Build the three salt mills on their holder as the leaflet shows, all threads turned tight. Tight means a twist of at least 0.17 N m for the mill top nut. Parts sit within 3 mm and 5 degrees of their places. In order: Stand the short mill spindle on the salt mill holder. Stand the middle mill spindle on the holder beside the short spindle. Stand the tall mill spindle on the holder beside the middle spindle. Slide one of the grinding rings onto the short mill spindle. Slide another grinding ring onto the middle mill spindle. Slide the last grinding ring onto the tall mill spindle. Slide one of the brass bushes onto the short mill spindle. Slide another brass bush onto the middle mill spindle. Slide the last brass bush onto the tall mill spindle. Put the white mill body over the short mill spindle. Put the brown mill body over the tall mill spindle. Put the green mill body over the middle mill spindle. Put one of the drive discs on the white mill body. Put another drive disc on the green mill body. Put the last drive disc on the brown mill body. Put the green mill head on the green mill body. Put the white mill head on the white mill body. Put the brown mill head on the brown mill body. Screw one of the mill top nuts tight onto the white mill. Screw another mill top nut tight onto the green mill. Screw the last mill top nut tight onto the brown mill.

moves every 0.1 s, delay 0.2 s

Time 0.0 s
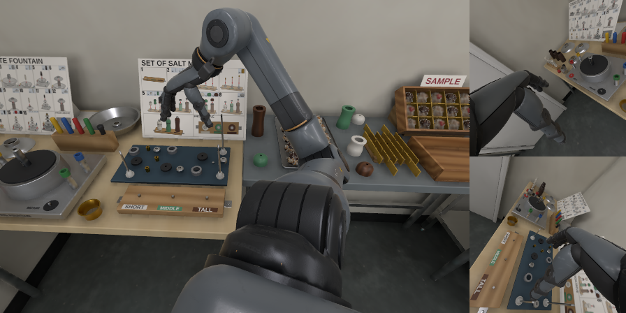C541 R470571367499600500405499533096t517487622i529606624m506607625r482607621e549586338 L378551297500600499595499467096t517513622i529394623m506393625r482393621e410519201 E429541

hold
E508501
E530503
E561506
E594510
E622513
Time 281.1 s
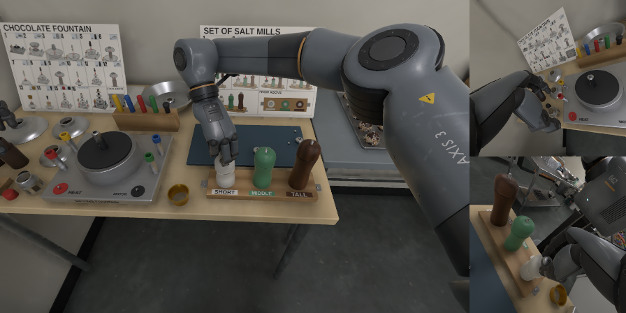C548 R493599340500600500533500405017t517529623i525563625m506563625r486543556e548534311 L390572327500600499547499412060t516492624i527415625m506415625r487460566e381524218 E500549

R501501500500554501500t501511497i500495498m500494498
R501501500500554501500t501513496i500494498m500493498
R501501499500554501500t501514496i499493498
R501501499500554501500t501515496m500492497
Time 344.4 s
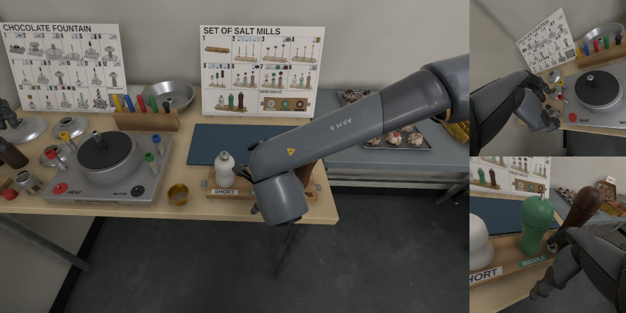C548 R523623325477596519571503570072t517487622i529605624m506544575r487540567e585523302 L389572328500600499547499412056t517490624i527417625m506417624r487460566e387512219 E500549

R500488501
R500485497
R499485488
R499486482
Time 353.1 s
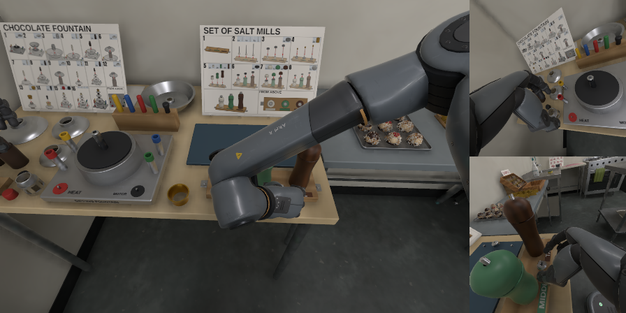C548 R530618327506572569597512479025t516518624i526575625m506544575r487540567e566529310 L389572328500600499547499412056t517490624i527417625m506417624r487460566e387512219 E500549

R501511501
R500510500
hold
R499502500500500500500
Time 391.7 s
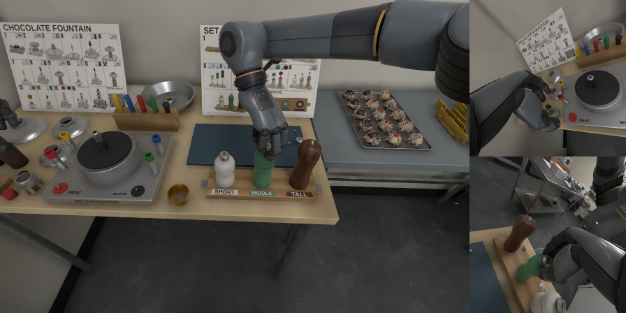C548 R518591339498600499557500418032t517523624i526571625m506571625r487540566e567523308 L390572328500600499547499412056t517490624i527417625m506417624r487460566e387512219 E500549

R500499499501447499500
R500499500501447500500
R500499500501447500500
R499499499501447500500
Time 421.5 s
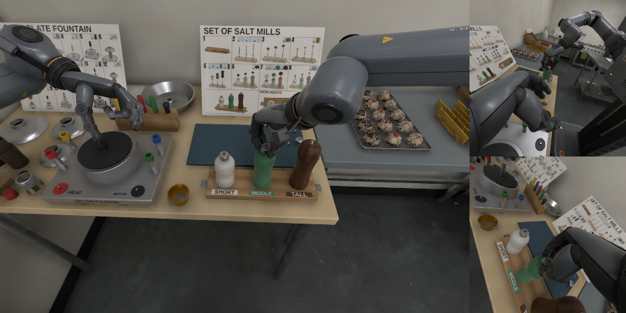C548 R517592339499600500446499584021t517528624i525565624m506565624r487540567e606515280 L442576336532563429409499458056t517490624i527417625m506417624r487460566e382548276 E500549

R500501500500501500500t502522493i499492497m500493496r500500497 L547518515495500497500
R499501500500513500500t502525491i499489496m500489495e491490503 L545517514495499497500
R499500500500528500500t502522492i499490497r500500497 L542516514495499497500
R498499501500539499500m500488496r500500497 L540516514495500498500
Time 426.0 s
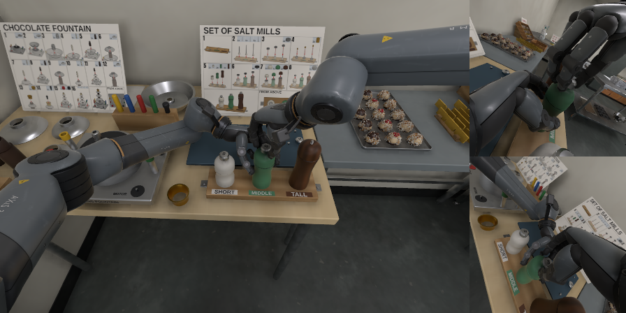C548 R517592339499600501446499584027t517525624i526569624m506568624r487540567e606515280 L519611340536544418408500460051t517487624i527420625m506420624r487460566e425577304 E500549

Rt503526491i499490497m500490496 Lt502472494i499512498m500510497r500500497
Rt503525491i499490497m500490496r500500497 Lt502473493i499512498m500511497r500500497
R499500501500503500500t503525491i499490497m500488496r500500497 Lt503471492i499516497m500512497r500500497
R499500501499517500500i499489497r500500497 Lm500512497r500500497
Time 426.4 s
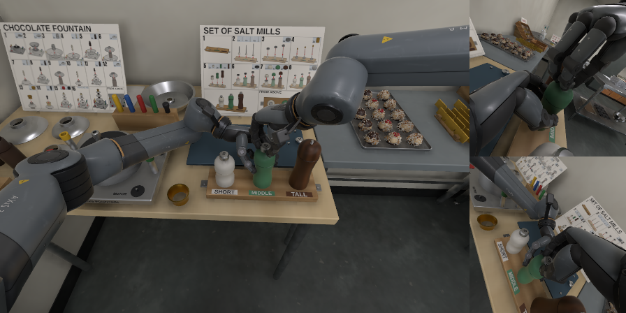C548 R518592339499600501446499584017t517531622i525564623m506565623r487540564e606515280 L518611340536544418408500460040t516481623i526424624m506426623r487460564e425577304 E500549

R498500501499532500500r500500497e479482511 Lr500500497
R498500502500541500500m500488495r500500497 Lr500500497
R498500502500546500500t504525490 Lt503474494i499514498m500510498r500499497
R499500502500549500500r500501498e457486524 Lt503476494i499513498m500509498
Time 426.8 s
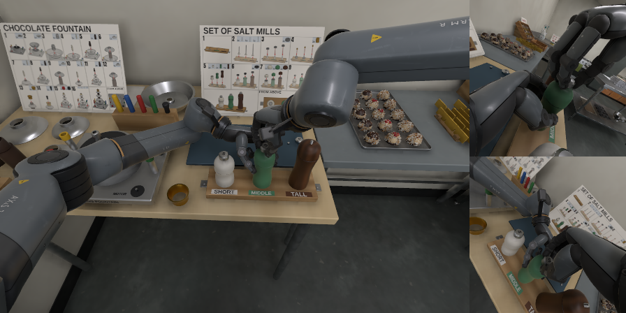C548 R517592339499600500468500595016t516532623i525563623m506564623r487540561e602511283 L518611340536544418408500460039t516481623i526425624m506427623r487460561e425577304 E500549

R499500502500550499500 Lt503477495
R499500502500550499500 Lt503479495i499512498m500508498r500499499
R499500502500550499500r500501499 Lt503480496i499511498m500507498
R500500501500550500500e461505519 Lt503481496r500499499
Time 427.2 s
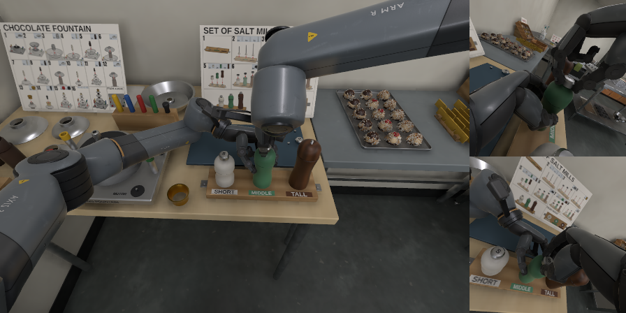C548 R517592339498600500538500593016t516531623i525563623m506564623r487541558e585505292 L518611340536544418408500460039t516481623i526424625m506426624r487459558e425577304 E500549

R500500501499550500500 Li499510498r500499499
R501500500499550500500
R501501500499550500500t505523491i499493498m500486495r500501499
R501501500499549500500
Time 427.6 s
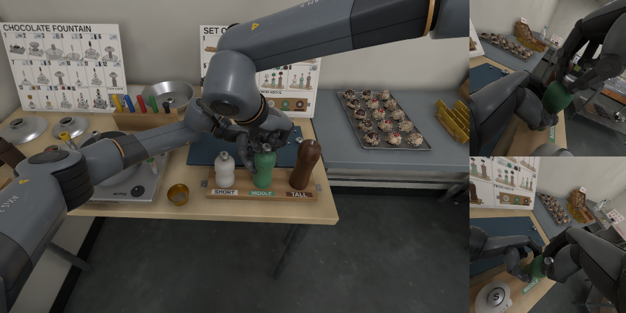C548 R517592340499600501591501542015t516532622i525561623m506566624r487542557e570508300 L519611340536544418408500460039t517481623i526424625m506426624r487458557e425577304 E500549

R500501500499548500500t505520493i500494498m500486495e488516509 Lt503479496i499511498m500508498
R500501500500536500500t505522492i499493498m500485494
R499501499500517500500
R499501499
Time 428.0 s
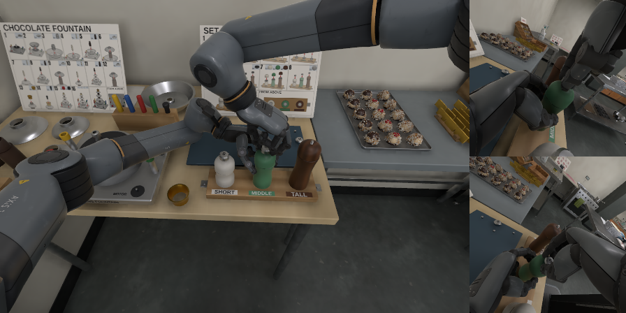C548 R518592340500600501595501470015t516533622i525561623m506567624r486543556e563515305 L518611340536544418408500460039t517482623i526425624m506426624r486457556e425577304 E500549

R499501499500500501500t505521492
Rt504520493i500494498
Rt502510497i500497499m500493498
R499500500t499500500i500501500m500500501
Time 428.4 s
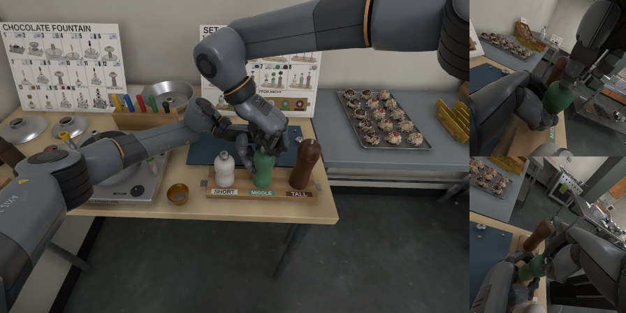C548 R518592340500600501590500456015t516533622i525561624m506567624r486543556e562516306 L518611340536544418408500460039t516482623i526425624m506427624r486457556e425577304 E500549

Rt500499500m500501500
R499500499500499501500t500498500i500501500m500501500
R499501499500489501500t501498500i500502500m500501499
R499500499500473500500t501497500i500503500m500503499
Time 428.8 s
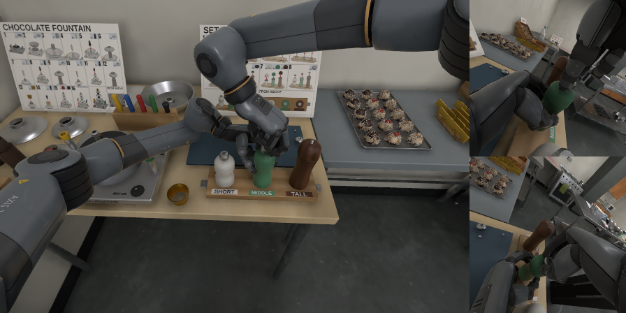C548 R518592340500600501590500456018t515531623i525563624m506569625r486543556e562516306 L519611340536544418408500460039t517482623i526425624m506427624r486457556e425577304 E500549

R499500499501463500500t501494500i501506500m500504499r500498504
R499499499501460500500i501506500m500503500r500499505
R500499500500459500500t500496501i500504501m500500501r500499505
R500500500500460500500t500498501m500498501r500499506e515485489
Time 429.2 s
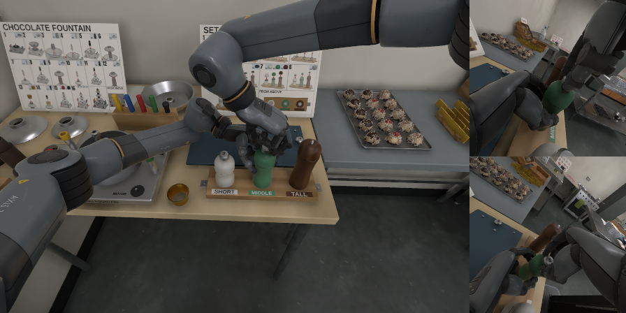C548 R517592340499600501599501487025t517528623i525567624m506571624r486542557e564513304 L519611340536544418408500460039t517482623i526425624m506427624r486457556e425577304 E500549

R499500499501471500500r500499505
R500499499501487500500t500499500r500499504
R500499500500497500500
hold
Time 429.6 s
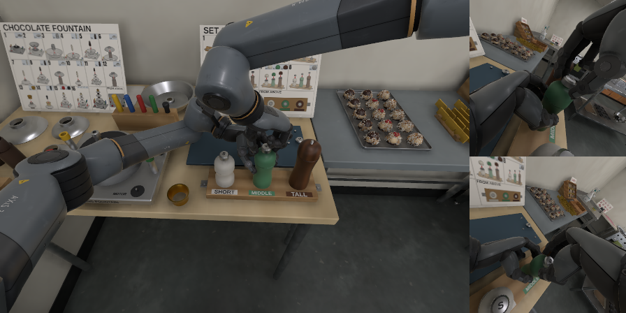C548 R517592340499600501591500540031t517524624i526571625m506571625r487541565e569508300 L519611340536544418408500460039t517482623i526425624m506427624r486457556e425577304 E500549

hold
R502501499500501499500t500501500i500498500m500498500
R505502499500501498500t500507500i499494500m500495500
Rt500510500m500494500
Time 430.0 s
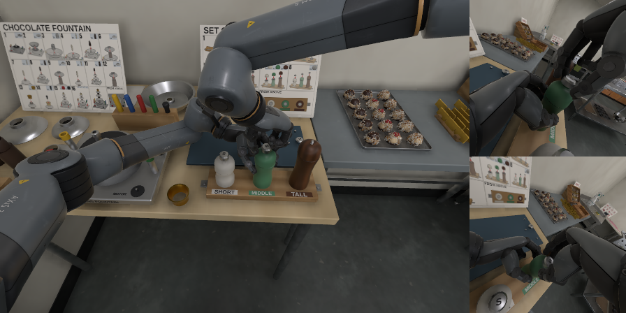C548 R517592340499600501590500543032t516523623i526571625m506571625r487540566e570507300 L519611340536544418408500460039t517482623i526425624m506427624r486457556e425577304 E500549

Rt500504500i499494500m500494500
Rt500498500i499494500m500494500
R501500500500501500500t501504499i500498499m500498499
Rt501509498i500498499m500497498r500500498
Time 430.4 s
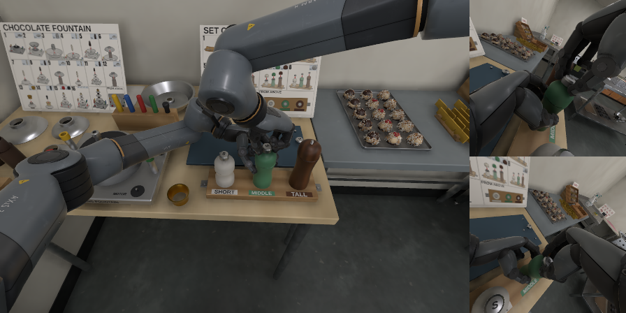C548 R518592339501600501591499542021t516528624i525565625m506565625r487540566e569508300 L519611340536544418408500460039t517481624i526425625m506427624r486457556e425577304 E500549

R500501500500504500500t501509498
R500500500500522500500t501509498i500497499m500496499r500500497 Lt501480496m500507498
R501500500500541500500t501510498i500496499
R501501501500550500500t502511498m500495499r500501498
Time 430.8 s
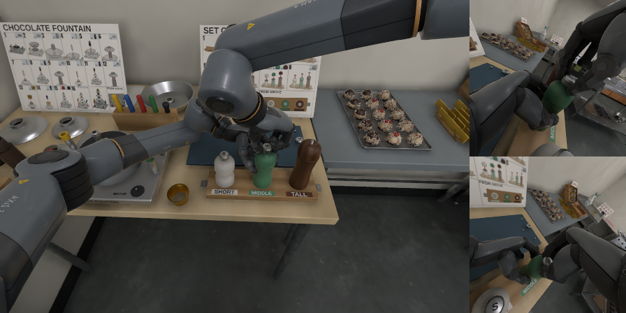C548 R518592340501600501592499540019t516528624i525562624m506564624r487540565e569508300 L519611340536544418408500460039t517481624i526425625m506427624r486457556e425577304 E500549

R501501500500549500500i500496499m500494498
R501501500500531500500t503513497i500496499r500501498
R501501499500511500500m500492497
Rt502514496r500500498
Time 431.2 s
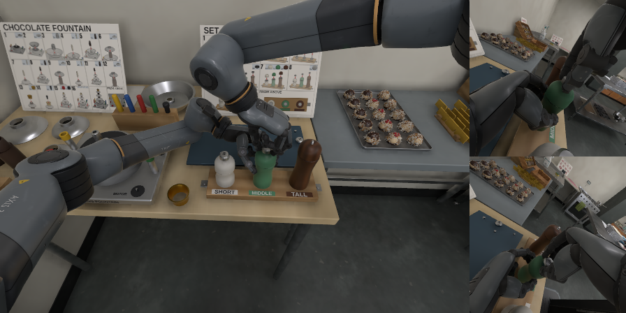C548 R519592340501600501596499474017t516529624i525560624m506564625r487541562e564515305 L519611340536544418408500460039t517481623i526425625m506427624r486457556e425577304 E500549

Rt503515496i500497499m500491496
Rt502512497i500498499m500493497r500500499
Rt501504499i500499500m500497499r500500501
Rt500499500i500501500m500501500
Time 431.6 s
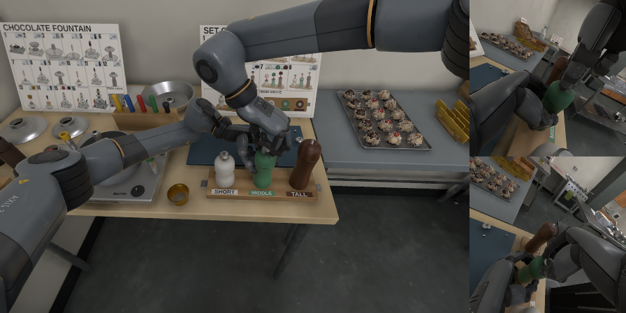C548 R519592340502600501593499464016t516529624i525559623m506564625r487541560e563516306 L519611340536544418408500460039t516481623i526425625m506427624r486457556e425577304 E500549

Rt500498500i500502500
R500500500500496501500t500498500i500502500m500502500
R500500500500483501500t500498500i500503500m500503500e500491496
R499500499500469500500t500495500i501507500m500506500r500500501
R499499499500462500500i501508501r500499503
R499499499500460500500t501497500m500503500r500499504
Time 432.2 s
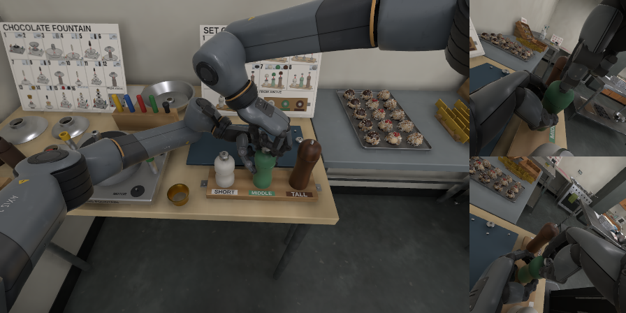C548 R519592340501600501597500475022t516526624i525562624m506566625r487541561e563514305 L519611340536544418408500460039t517482623i526425625m506427624r486457556e425577304 E500549

R500499500500460500500t501500500r500499504
R500499500500464500500
R500499499500478500500i500501500
R500500499500492500500
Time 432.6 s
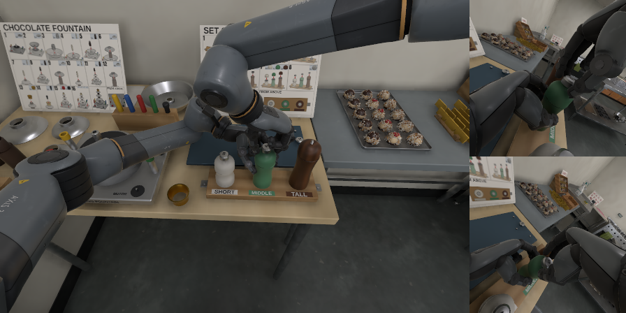C548 R519592340501600501594499533032t516522624i526569625m506571625r487540565e569509301 L519611340536544418408500460039t516481623i526425625m506427624r486457556e425577304 E500549

hold
hold
R500500500i500501500 Lt502485498i499508499m500505499
Lt501495500i500503500m500502500
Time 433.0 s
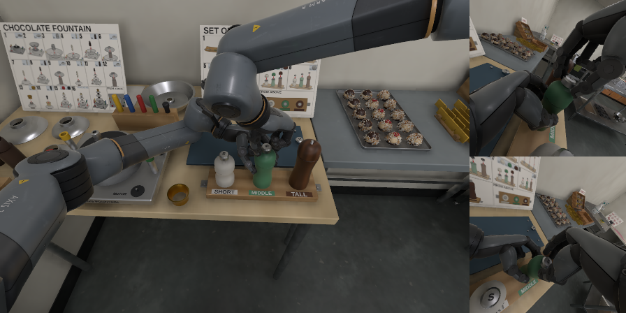C548 R518592339501600501585499552032t517523624i526570625m506571625r487540566e572507299 L519611340536544418408500460039t516481623i526425625m506427624r486457556e425577304 E500549

Lt500501500i500499500m500499500
R500500500500496500500 Lt500501500i500499500m500499500
R500499500500478500500e513493491 L500499500t500501500i500498500m500498500
R500498499500459500500 L500499501t500502500i500498500m500497500
R501498498500449500500 L496497509t500505500i501494500m500494500r500501502
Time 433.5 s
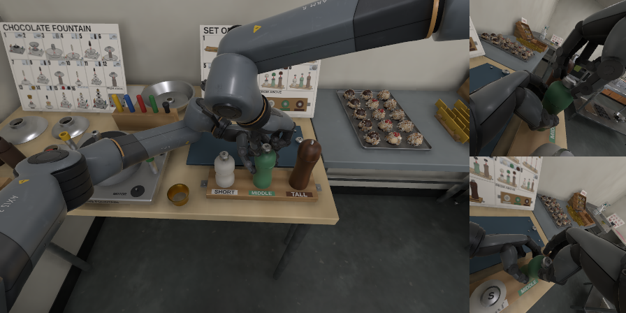C548 R518592339501600500582499557032t517523624i526571625m506571625r487540566e572507299 L519611340536544418408500460043t517484624i526423625m506425624r486457556e425577304 E500549

R501498498500447500500 L492495519t500506500m500493500r500501505
R501499499499447500500e545507474 L488492526t500504500r500501505
R501497500499451500500 L484488527r500501505
R501488501500469501500 L478477521r500501505
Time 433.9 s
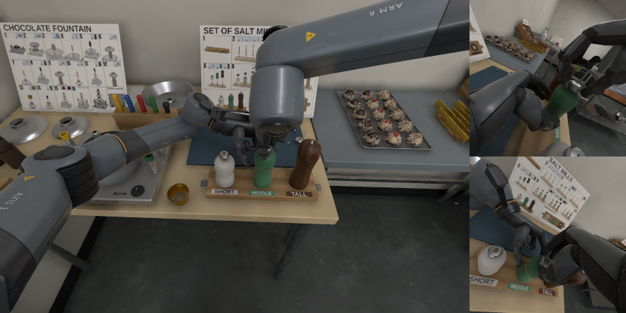C548 R518592339501600500520500598032t517523624i526571625m506571625r487540566e588506291 L516609346536544418408500460054t517489624i527418625m506419624r487459559e428576305 E500549

R504481504 L472468513r500501505
R514486515 L462470502
R526496526500502500500 L454477493
R534504534500504500500 L451482490501500500500
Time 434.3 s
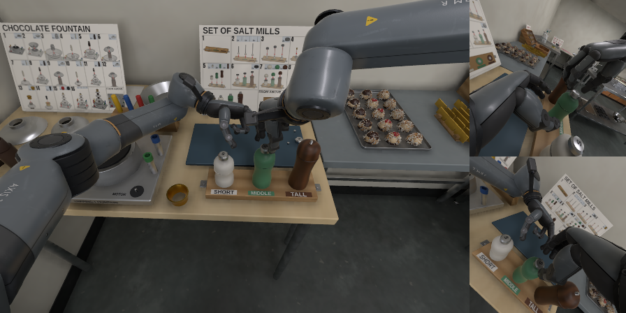C548 R520586340501600501483500599032t517523624i526571625m506571625r487540566e600509282 L505599354536545418408500460056t516490624i527417625m506417624r487460566e429570307 E500549

R537508536500504500500e508509497 L452483488503500501500
R537513535500503500500e507509499 L453482486504500502500
R536517533500503500500e505511502 L453481484505500502500
R533522531501503500500 L452481484505500503500
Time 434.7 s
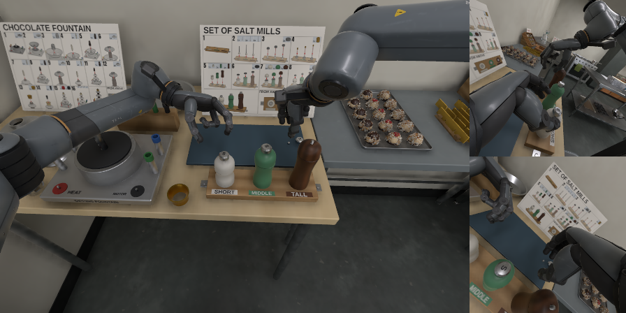C548 R534588355501600500487500599032t517523624i526571625m506571625r487540566e605512279 L485591349536548420409500459056t516490624i527417625m506417624r487460566e410565301 E500549

R531527530501503500500 L452482484505500503500
R530531528500503500500 L452482484506500503500e471480475
R529533527500503500500 L452483484506500503500e474480474
R526534526501503500500 L452482484505500502500e477480474
